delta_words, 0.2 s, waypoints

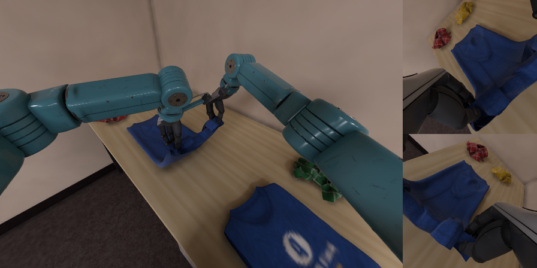R 63 349 500, 16 97 -17, -67 24 71, 4, tips 17 40 123, 22 59 125, 4 59 125. L -84 349 362, 16 97 -18, 66 -24 -71, 2, tips 16 -40 123, 19 -58 125, 4 -57 124. Base. Head 0 40. Camera 1344, 0 64 77, 100 0 0

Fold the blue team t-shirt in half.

R right 0 close 4t501521490i499484494m501492496 L right 0 close 2t502479491i500517493m501507497 B504504500
